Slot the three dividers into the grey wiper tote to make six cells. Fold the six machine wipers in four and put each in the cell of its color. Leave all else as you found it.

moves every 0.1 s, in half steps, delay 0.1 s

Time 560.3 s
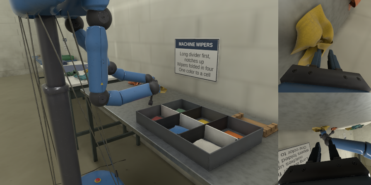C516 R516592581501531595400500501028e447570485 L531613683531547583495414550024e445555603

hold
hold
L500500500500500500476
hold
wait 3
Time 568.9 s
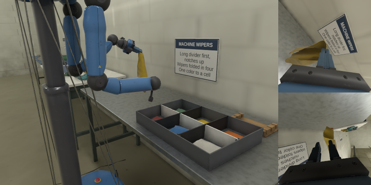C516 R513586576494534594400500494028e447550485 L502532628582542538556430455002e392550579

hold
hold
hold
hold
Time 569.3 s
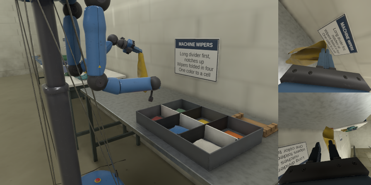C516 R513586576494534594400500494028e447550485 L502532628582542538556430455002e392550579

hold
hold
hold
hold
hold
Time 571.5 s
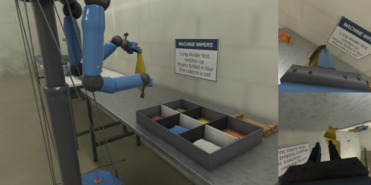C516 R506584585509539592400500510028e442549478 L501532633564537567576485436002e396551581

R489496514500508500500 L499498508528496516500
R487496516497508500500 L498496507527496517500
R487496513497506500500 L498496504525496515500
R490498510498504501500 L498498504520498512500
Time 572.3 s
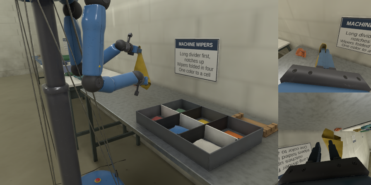C516 R503583589517541590402500518028e443549475 L501531635555524580578519441002e397551582

hold
hold
hold
hold
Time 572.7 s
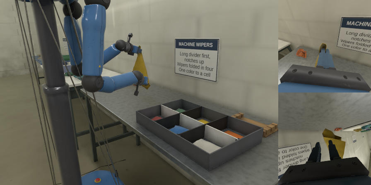C516 R502583589517541590402500519028e443549474 L501531635555524580578520441002e397551582

hold
hold
hold
hold
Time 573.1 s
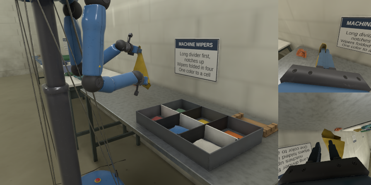C516 R502583589517541590402500519028e443549474 L501531635555524580578520441002e397551582

hold
hold
hold
hold
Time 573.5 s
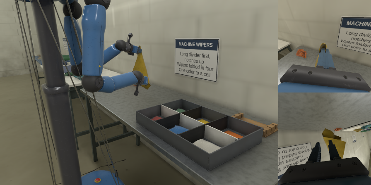C516 R502583589517541590402500519028e443549474 L501531635555524580578520441002e397551582

hold
hold
hold
hold
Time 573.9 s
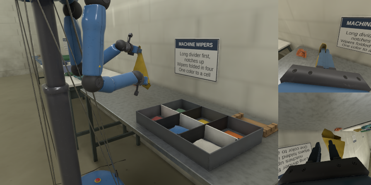C516 R502583589517541590402500519028e443549474 L501531635555524580578520441002e397551582

hold
hold
hold
hold
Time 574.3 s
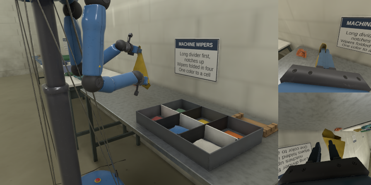C516 R502583589517541590402500519028e443549474 L501531635555524580578520441002e397551582

hold
hold
hold
hold
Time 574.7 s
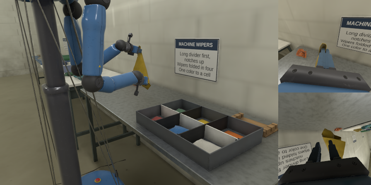C516 R502583589517541590402500519028e443549474 L501531635555524580578520441002e397551582

hold
hold
hold
hold
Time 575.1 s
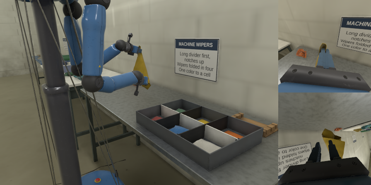C516 R502583589517541590402500519028e443549474 L501531635555524580578520441002e397551582

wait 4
R500500503500504500500 L503498500
R501498507500508500500 L506498501501498502500
R499498511500512500500 L511498501501496502500
R500496516500516500500 L517496502501494502500
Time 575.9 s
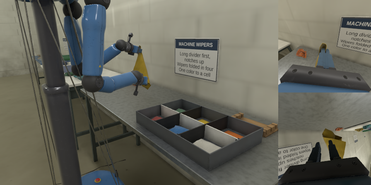C516 R502583590521541589403500523028e444549474 L502530635554524581579520442002e399551582

R498494520500520500500 L520494502503494503500
R498492523500522500500 L521494501503494503500
R498490523500524500500 L521494501503494503500
R498492523500524500500 L521496501503494503500
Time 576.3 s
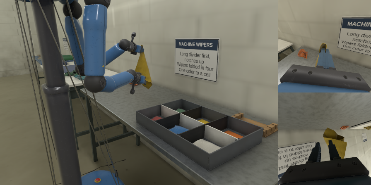C516 R502582595534541584407500538028e448549474 L506529636549524584581523446002e406550582

R498492523500524500500 L523494502503492503500
R499492521500526500500 L527494501503492503500
R503488523503524497500 L530496502502490506500
R505486525506518495500 L532496502505484509500
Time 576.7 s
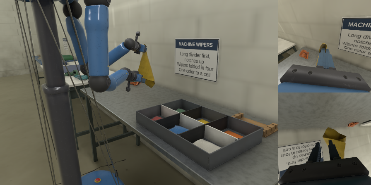C516 R501580600550541577416501554028e452550479 L512528636544524587583526451002e416549582

R506486526511512494500 L535496502506478511500
R506486526511508494500 L537496501507476512500
R506486526509508492500 L538496500507478512500
R506486526509510492500 L538496500508478509500
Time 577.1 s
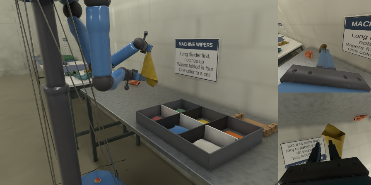C516 R502577605557534575421500561028e454550483 L518528637529522593587534464002e428546582

R506486526509508492500 L536496499508478509500
R505488522508508494500 L531496500505482509500
R503492516506506495500 L524496501503486507500
R502492512505504496500 L516498500504490505500
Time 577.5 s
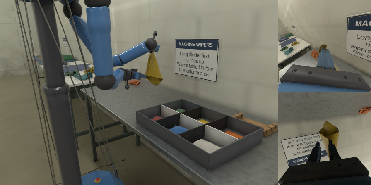C516 R504574611565525572425500567028e455551490 L527527637511519598589542482002e445538581

R502494506503502497500 L509498498503492503500
hold
L500498500
hold
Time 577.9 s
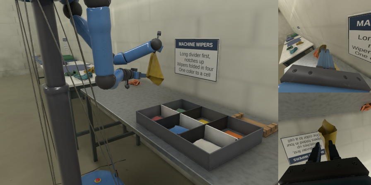C516 R504573612566522572426500567028e455551491 L529527636506517598589545487002e448537581

hold
hold
hold
hold
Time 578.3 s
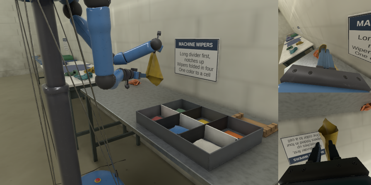C516 R504573612566522572426500567028e455551491 L529527637506517598589544487002e448537581

hold
hold
hold
hold
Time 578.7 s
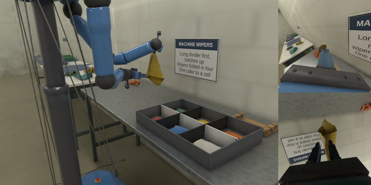C516 R504573612566522572426500567028e455551491 L529527637506517598589544487002e448537581

hold
hold
hold
hold
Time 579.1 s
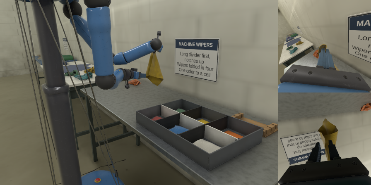C516 R504573612566522572426500567028e455551491 L529527637506517598589544487002e448537581

hold
hold
hold
hold
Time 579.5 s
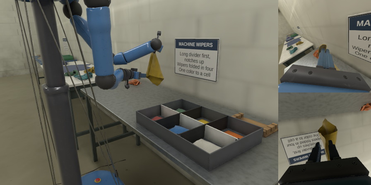C516 R504573612566522572426500567028e455551491 L529527637506517598589544487002e448537581

hold
hold
hold
hold
hold
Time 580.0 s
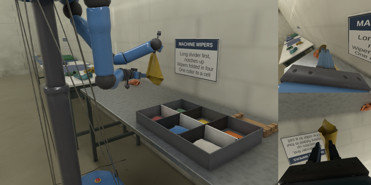C516 R504573612566522572426500567028e455551491 L529527637506517598589544487002e448537581

hold
hold
hold
hold
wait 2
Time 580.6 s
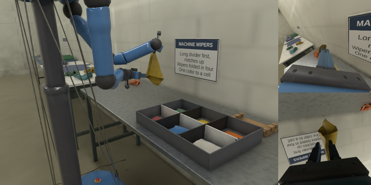C516 R504573612566522572426500567028e455551491 L529527637506517598589544487002e448537581

hold
hold
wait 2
R505498506503502500500
R513496513508504501500
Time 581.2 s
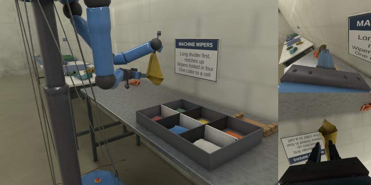C516 R504573613566522572426500568028e456551492 L529527637506517598589544487002e448537581

R521492516513504500500
R526492520516504497500
R527492524517506499500
R527494524513506500500
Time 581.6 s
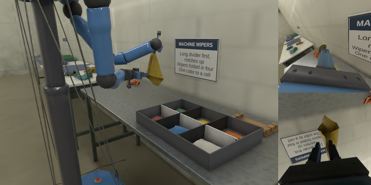C516 R510572617569514571429493570028e457550498 L529527637506517598589544487002e448537581

R527496524507504499500
R526500525
R524502527
R525502524
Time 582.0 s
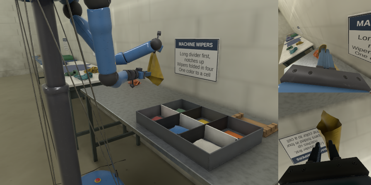C516 R516571622570511570430490571028e459549505 L529527637506517598589544487002e448537581

R519502520
R514502514
hold
hold
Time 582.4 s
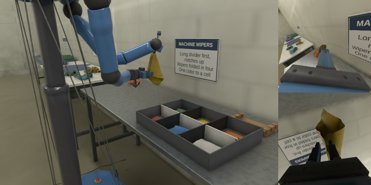C516 R520572626570511570430490571028e460548509 L529527637506517598589544487002e448537581

hold
hold
R500500500500500500472
hold
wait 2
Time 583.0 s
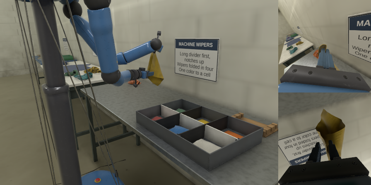C516 R520572626570511570430490571028e460548509 L529527637506517598589544487002e448537581

hold
hold
hold
hold
hold
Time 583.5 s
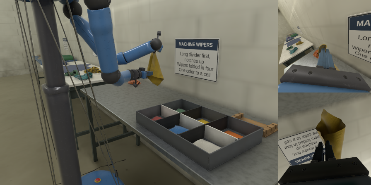C516 R520572626570511570430490571002e460548509 L529527637506517598589544487002e448537581

hold
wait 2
L497500500497502497500
R500500497496498498500 L497502500497506493500
R501500494493498495500 L494502502493508488500
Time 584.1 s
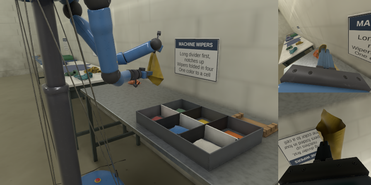C516 R520572626570511570430490571002e460549509 L529527637508518598589543485002e447537581

R499500493492500493500 L491502502490512485500
R498500491489500493500 L491504502488516482500
R500500490487498493500 L488506502485516479500
R501498489485498491500 L487504503484518477500
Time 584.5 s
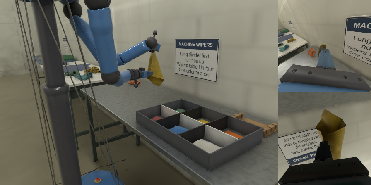C516 R520572625570513570429499571002e460549507 L527528637520525595592530473002e439542582

R501500489485500491500 L487504503484518477500
R501500489485500491500 L488506502484518477500
R500498490485500491500 L488504502484518477500
R501500489487500493500 L488504504484518477500
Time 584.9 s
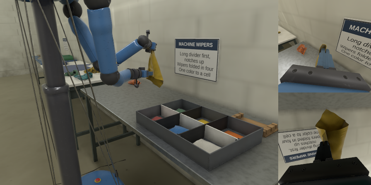C516 R520572622570516569429512570002e459549505 L525529638538531587590509457002e429546583

R501498489487498493500 L490506503484520477500
R501498489485498491500 L488506502484520477500
R501498489485500491500 L487506500483518475500
R501500489485500491500 L488506502483518475500
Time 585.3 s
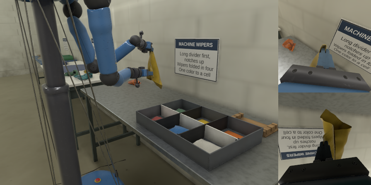C516 R520572620571520568429523567002e459550503 L522530638556534576583487445002e418549585

R501498489485500491500 L488506502484518477500
R503496487485498491500 L487506503484516477500
R504494486482496491500 L488506504481512480500
R509492482478492492500 L489506506476502486500
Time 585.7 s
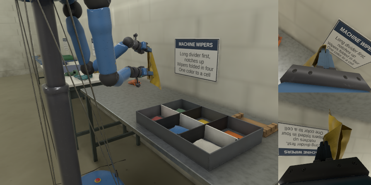C516 R521572617571523566431535563002e458550501 L519532639570532564571466439002e408550584

R512490480474488493500 L488508507472492491500
R515486477472488491500 L488510507471488493500
R515482477470488491500 L489512509468486492500
R515482477470486491500 L488514510468486492500
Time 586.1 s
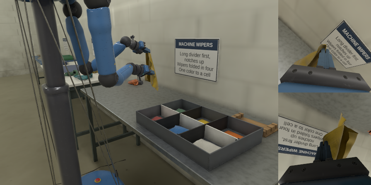C516 R523569612568532566429551548002e458550498 L517534640570539560571448452002e410550585

R515480480470486491500 L486514509469488494500
R515478480470486491500 L485514507469488494500
R515476483470486491500 L485516507469488494500
R515476483470486491500 L487520506469488494500
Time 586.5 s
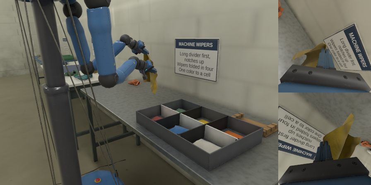C516 R527565608563543565428564527002e459550497 L514537642567550556571435473002e411550586

R515474483470486491500 L488520504468488492500
R513474484471486493500 L488520502468486492500
R511474486471486493500 L490520500471486493500
R511474488470486491500 L492522499471488493500
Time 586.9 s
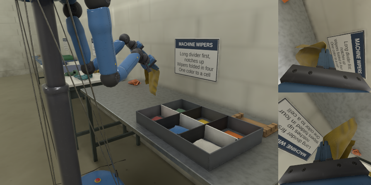C516 R530559604559554561430571504002e461550501 L511542643564559549569428496002e411550587

R511474488470486491500 L490522498468488492500
R511474491471488493500 L492520496468488492500
R509474492472488491500 L493518495469488494500
R506478495475488492500 L495516494475490495500
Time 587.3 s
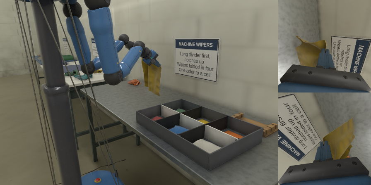C516 R532554602556562554435574483002e464549506 L510546643564565541564425517002e411550588

R505482496478490495500 L496514495478492495500
R503488497483494495500 L497510497483494495500
R503490497489496496500 L499506498490496498500
L499502498494498499500
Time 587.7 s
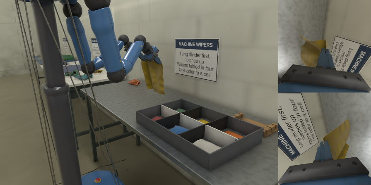C516 R533550601556568547440573466002e467547512 L509549642564569534560428534002e411550588

hold
hold
hold
hold
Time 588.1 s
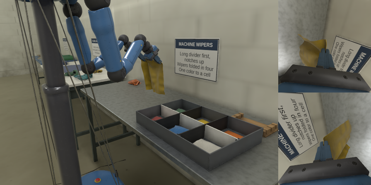C516 R533549601556569547441572464002e467547512 L509550641564569533560428536002e411550589

hold
hold
hold
hold
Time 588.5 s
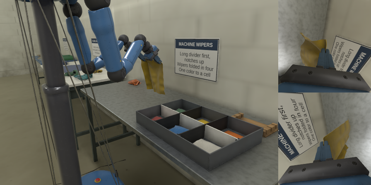C516 R533549601556569547441572465002e467547512 L509549642564569533560428536002e411550589

hold
hold
hold
hold
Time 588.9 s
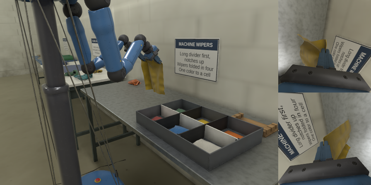C516 R533549601556569547441572465002e467547512 L509549641564569533560428536002e411550589

hold
hold
hold
hold
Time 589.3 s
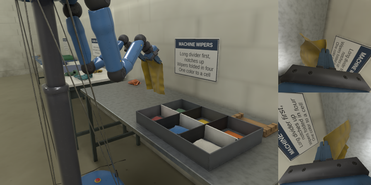C516 R533549601556569547441572465002e467547512 L509549642564569533560428536002e411550589

hold
hold
hold
hold
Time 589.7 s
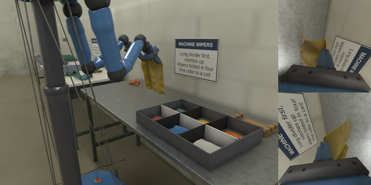C516 R533549601556569547441572465002e467547512 L509549641564569533560428536002e411550589

hold
hold
hold
hold
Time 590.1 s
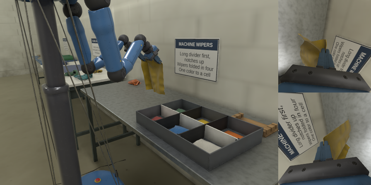C516 R533549601556569547441572465002e467547512 L509549642564569533560428536002e411550589

hold
hold
hold
hold
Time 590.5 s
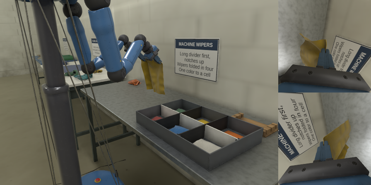C516 R533549601556569547441572465002e467547512 L509549642564569533560428536002e411550589

R504504502498498501500 L504504502500498500500
R509508505 L509508505501496502500
R518512509497500503500 L516512510502494506500
R522516511497500505500 L521516514503494507500
